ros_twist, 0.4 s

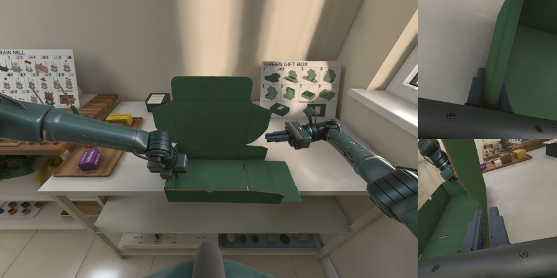R 584 -226 106, 1 99 -16, 100 -2 -4, 11. L 483 123 22, 34 0 -94, -1 -100 -1, 9. Base. Head 0 39. Camera 114 0 480, 78 0 -63, 0 -100 0

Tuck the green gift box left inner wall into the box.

right_twist: {linear: {x: 0.030, y: 0.021, z: -0.136}, angular: {x: -0.98, y: -0.07, z: 0.06}}
right_gripper: {position: 0.000}
left_twist: {linear: {x: 0.000, y: 0.000, z: 0.000}, angular: {x: 0.00, y: 0.00, z: 0.00}}
left_gripper: {position: 0.000}
cmd_vel: {linear: {x: 0.000, y: 0.000}, angular: {z: 0.000}}
head: {pan: 0.00, tilt: 0.00}
